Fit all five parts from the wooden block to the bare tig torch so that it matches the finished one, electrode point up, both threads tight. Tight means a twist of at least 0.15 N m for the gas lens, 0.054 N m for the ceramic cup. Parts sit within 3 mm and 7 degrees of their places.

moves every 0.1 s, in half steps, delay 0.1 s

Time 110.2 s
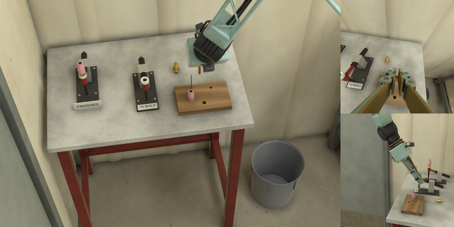C552 R508853580491582556599500516006e567682504

R407462479502490501500
R403470477501490503500
R403478477501490503500
R403486477501490503500
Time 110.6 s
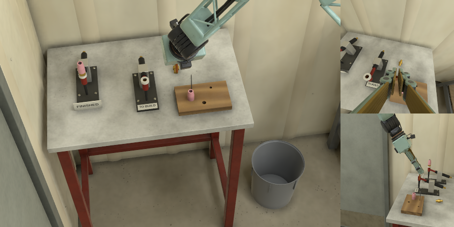C552 R488846575488583555597499523006e563681496

R401494477501488503500
R405502478503488503500
R427510483
R452516491502494505500
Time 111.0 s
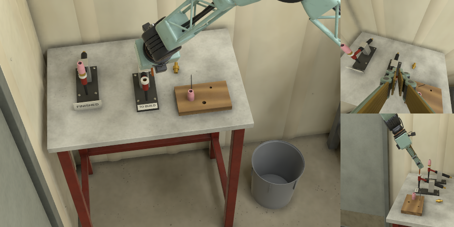C552 R468845569485583554596498529006e555687492

R477512497500494504500
hold
R502500501
hold
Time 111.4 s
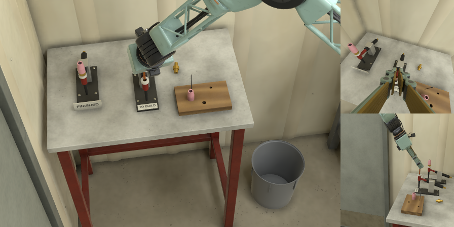C552 R464847568482582554595500532006e552691491

hold
hold
R500506500
R500514500
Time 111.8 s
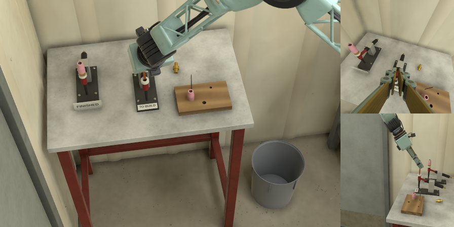C552 R464847569482582554595500532006e553691491

R500524500
R500528500
R500526500
R500522500
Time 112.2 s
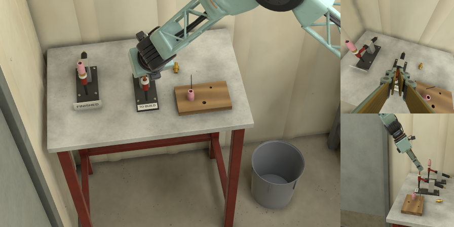C552 R464852569482582554595500531006e551694492

R500518500
R500514500
R500514500
R500512500
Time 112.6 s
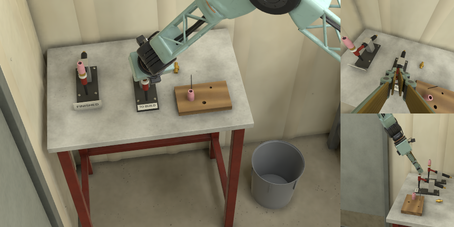C552 R464856569482582554595500532006e549696493

R500508500
hold
hold
hold
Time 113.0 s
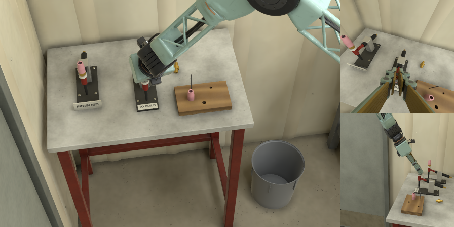C552 R464857569482582554595500532006e549697493

R500502500500500500512
hold
hold
hold
hold
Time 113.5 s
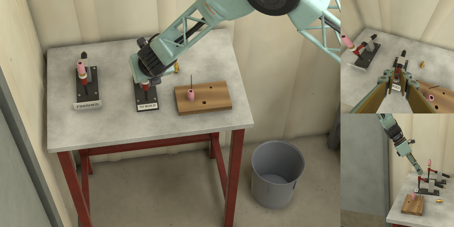C552 R464858568482582554595500532019e549697493

hold
R505486509500502500500
R512476518502504501517
R528488542502510501500
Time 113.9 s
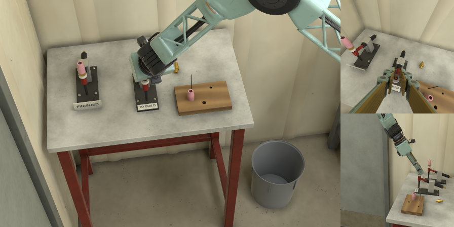C552 R464856570482582555595500531019e549697493

R543512563502514501500
R550530577503516499500
R553532576504518500500
R550538573506518500500
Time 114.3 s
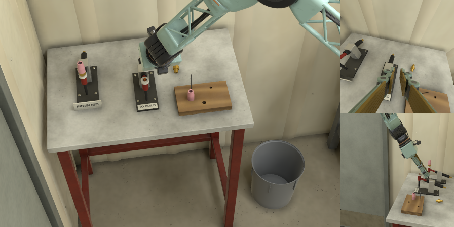C552 R474858583488581557598500521020e551698500

R549548570506518500500
R546552567506518500500
R544558561504518500500
R536564554504516500500
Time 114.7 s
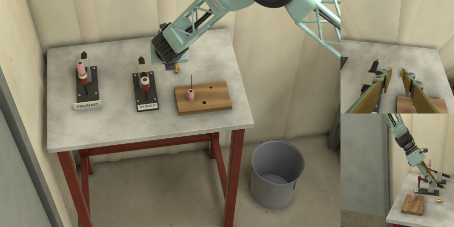C552 R484869598496580560600500507036e551707509

R528568542506514500500
R518556525506512500500
R507540509504508500500
R500518500
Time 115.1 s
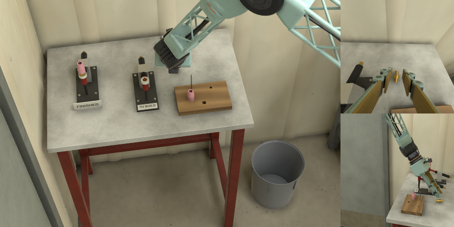C552 R490881606502578562600500497036e548719516

R498506499
hold
hold
R500516500
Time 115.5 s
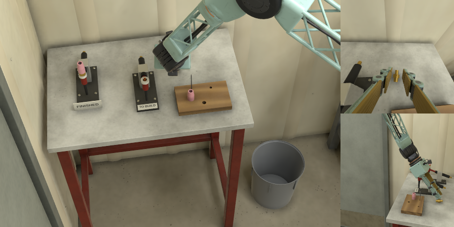C552 R489883606502578563600500497036e547722516

R500528500
R499536502
R500530500
R501520498
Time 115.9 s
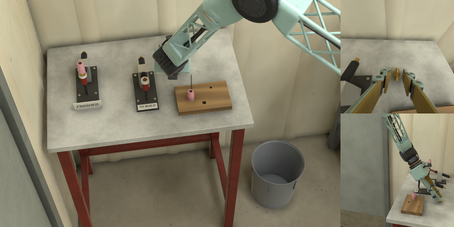C552 R489889606503578563600499497036e546726517

R500512500
R500504500
hold
hold
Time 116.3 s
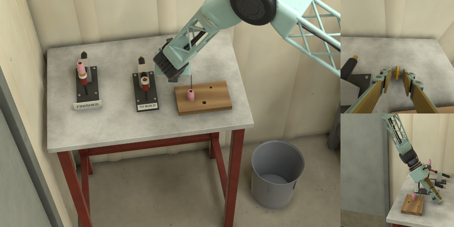C552 R489891606502578563600500497036e545728518

R500500500500500500481
hold
hold
hold
hold
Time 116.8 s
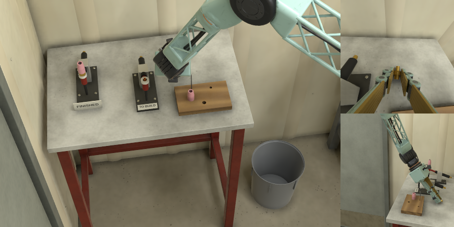C552 R489891606502578563600500497024e545728518

hold
R500498500499500502492
R500492500
R500484500500500500500
R500478500
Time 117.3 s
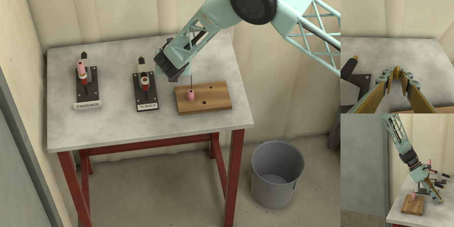C552 R489890606502578563600500497023e545728518

R500476500
R500478500
R500482500
R500490500
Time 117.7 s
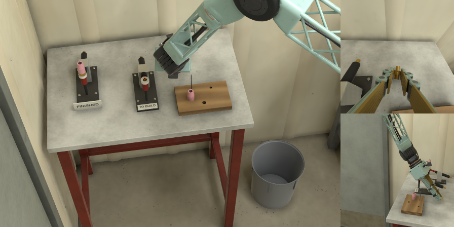C552 R489886606502578563600500497023e546724517

hold
hold
R500498500494506500500
R501496503487510501500
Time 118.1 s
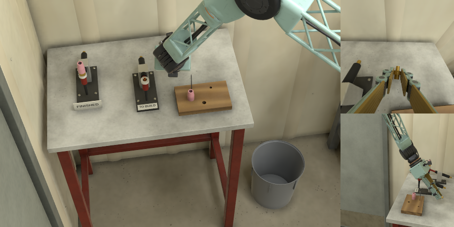C552 R489884606502578563600500497023e547723517

R500494504478514502500
R498494506472516504500
R498492504470520505500
R498494506469520507500
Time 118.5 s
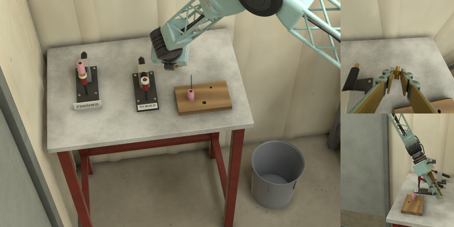C552 R489883607507585552599500487023e549723520

R498494506468520509500
R500496506468520509500
R502496505469520511500
R502496505469522513500
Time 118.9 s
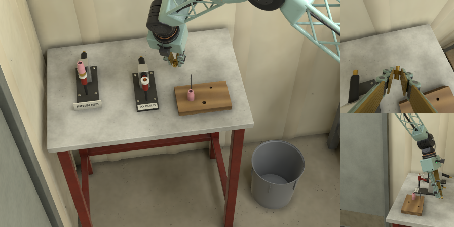C552 R489882607510595531596499471023e553726528

R502498505468522515500
R501500507470520516500
R504500506470520516500
R504498506471522518500
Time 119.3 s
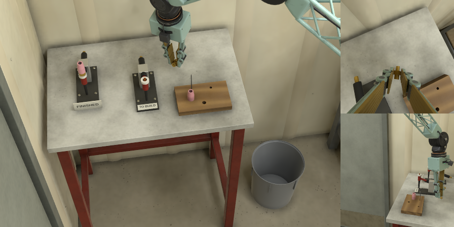C552 R489882608505599509590500457023e559730538

R504502506471522518500
R505502504470520520500
R507502505472520521500
R507502505474522522500
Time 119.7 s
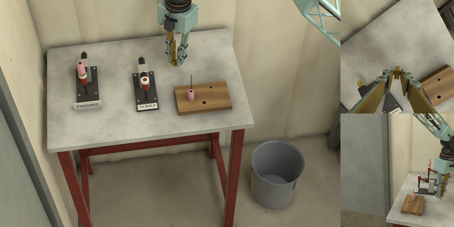C552 R490882609493599490582499443023e566734548

R507504505475522524500
R507506505475522524500
R507504503475522524500
R507506503477522525500
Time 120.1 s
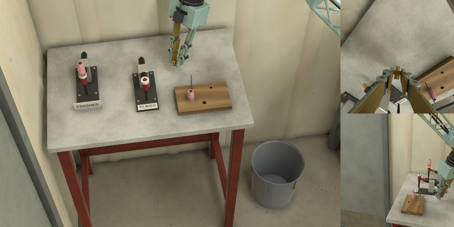C552 R491882610476594475572500431023e574736556

R508508501477522525500
R508508501478522528500
R507508503480522528500
R508508501481522529500
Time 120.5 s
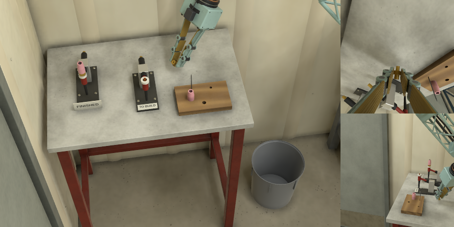C552 R492884610456584467561500420023e583738564

R509508499481522529500
R507510499483520530500
R509512499484520528500
R507514499486522529500
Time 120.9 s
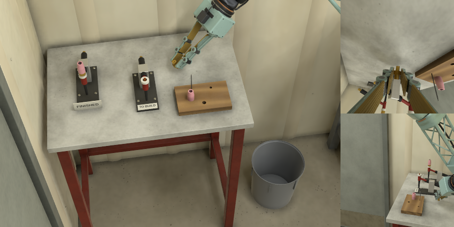C552 R493885610436568466547501412023e591741570

R508512497487522531500
R508512497487522531500
R505512498489518528500
R505512498493514523500
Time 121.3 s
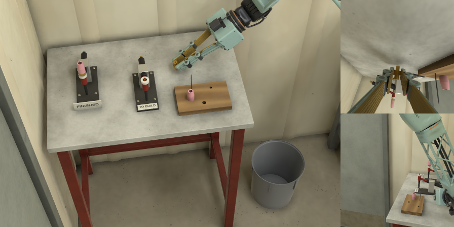C552 R494888609418550472533500405023e596747575

R504510500497508514500
R503512499498504506500
R501512498
R500510500
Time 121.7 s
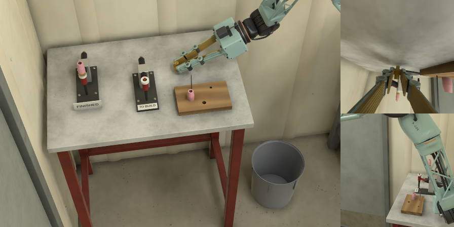C552 R495890609411540476526500403023e598753578

R500506500
hold
hold
R500502500500500500514
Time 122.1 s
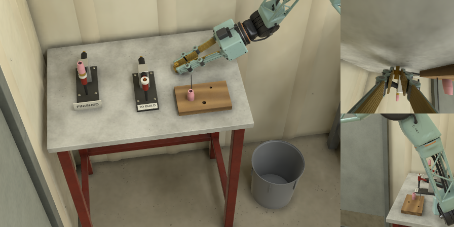C552 R495891609411540476526500403023e598755578

hold
hold
hold
R499498497500500494500
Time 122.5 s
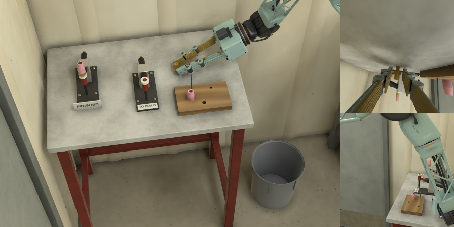C552 R495891609411540476526500403037e598755578

R499496497504500480500
R496490498509500467500
R496488500512500461500
R496490498510500459500
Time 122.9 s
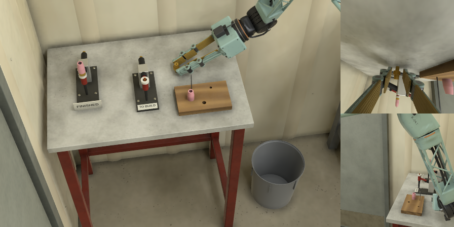C552 R495891609416550478526500403037e596747575

R496492498511500457500
R494490500511500457500
R494490500511500457500
R494490500513500458500
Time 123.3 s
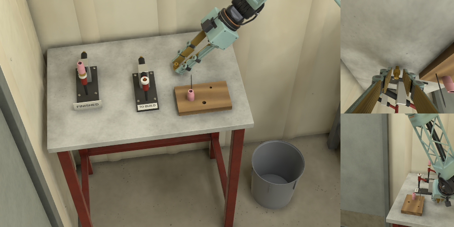C552 R494889608433572482526499403037e589732566

R493492497512500460500
R492492499512500460500
R494496500512500461500
R492496499511500463500
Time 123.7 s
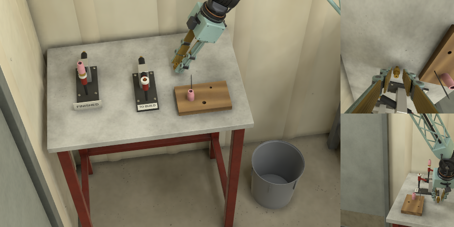C552 R493887608455589487526499403037e580725556

R492498499512500461500
R492498499512500460500
R490498498513500458500
R492500499513500458500
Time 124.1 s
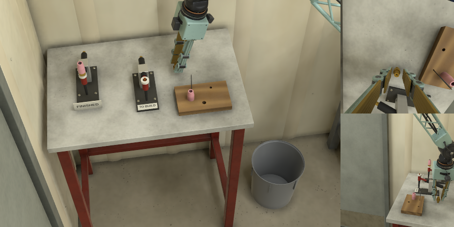C552 R491886608479598493527499404037e570727549

R494502500510502470500
R497502501509502484500
hold
hold
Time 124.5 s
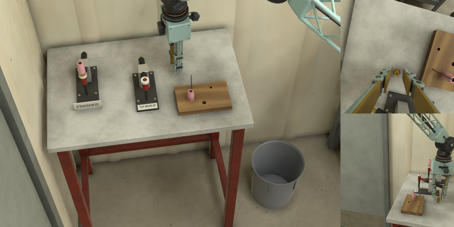C552 R490886608500600499526499403037e561734543

hold
hold
R500502500
R502506501
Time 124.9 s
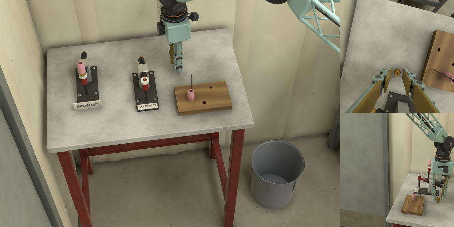C552 R490886608500600500526500403037e561734542

R502508501
R500508500
hold
R500502500
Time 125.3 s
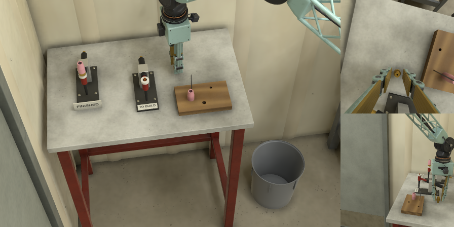C552 R490888608500600500526500403037e561734543

R500500500500500500479
hold
hold
hold
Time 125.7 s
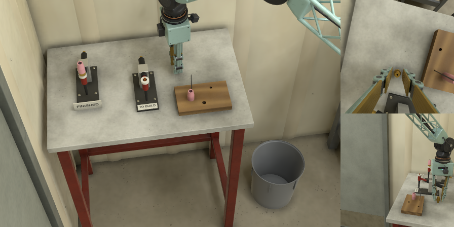C552 R490888608500600500526500403028e561735543

hold
hold
R500500500500500500492
R500492500
R500484500
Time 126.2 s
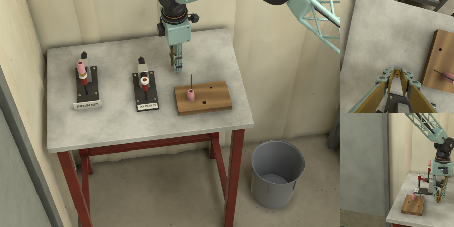C552 R490888608500600500526500403023e561735543

R500476500
R500476500
R500478500
R500484500
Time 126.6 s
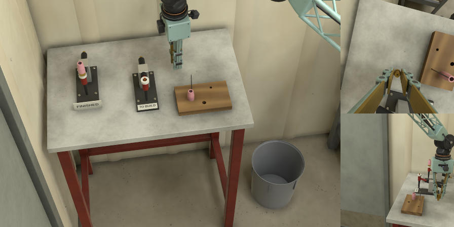C552 R490883608500600501526501403023e561731542

R500492500
hold
hold
R497476492500490500500
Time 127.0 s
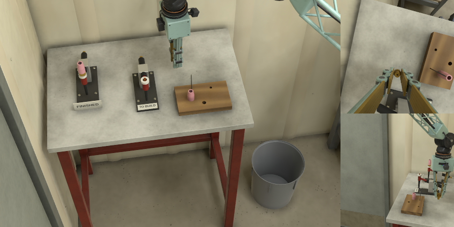C552 R490882608500600500526500403023e562730542

R490452483500480500500
R480432466500472500500
R468432452498466499500
R461436443499462497500
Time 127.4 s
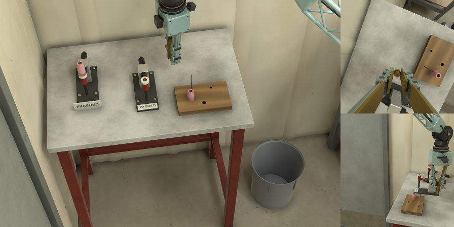C552 R487871603499600501541501409023e562723538

R458438435499462497500
R455444432498464499500
R455448430496464498500
R453452431498462499500
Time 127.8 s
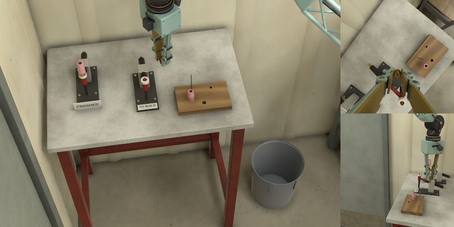C552 R478858588500600501565501424023e559714528

R450458427498462499500
R451464426498464499500
R452472428498466499500
R462492441498470499500
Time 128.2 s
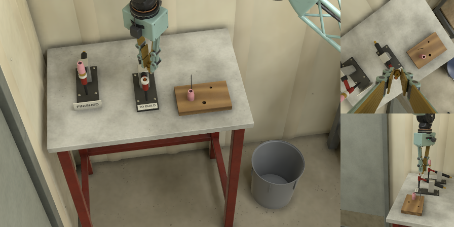C552 R467850573500600501584500445023e555708517

R475510461497478501500
R488514482497490501500
hold
R500498500499500502500
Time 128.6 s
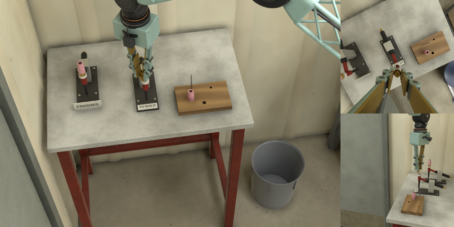C552 R462851565501600500590499457023e551709512

hold
R502502501
R505502509
R508502516
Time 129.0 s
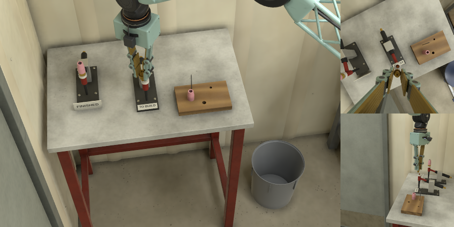C552 R462851566500600500590500457023e551709512

R507502516
R504506510
R500506504
R500508500
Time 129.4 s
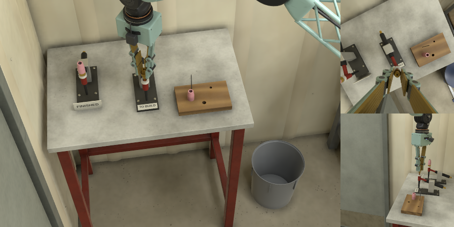C552 R464852569500600500590500457023e552710514

R499508497
R500508500
R500508500
R500510500
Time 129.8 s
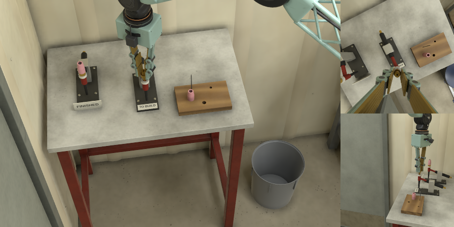C552 R464853569500600500590500457023e551711514

R500510500
R500510500
R500510500
R500510500
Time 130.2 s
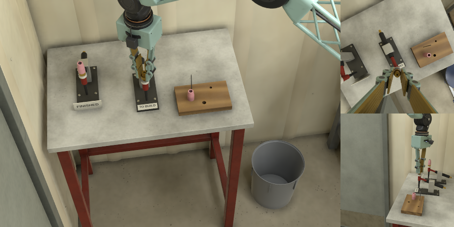C552 R464855569500600500590500457023e551712515

R500510500
R500508500
R500506500
hold
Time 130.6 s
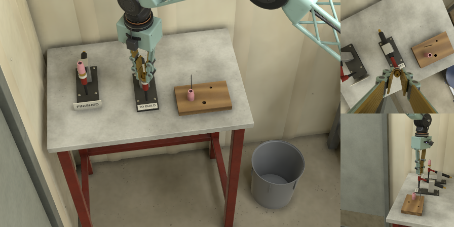C552 R464857569500600500590500457023e551713515

hold
R500504500500534500500
R500504500500568500500
R500504500500582500500
R500504500500582500500
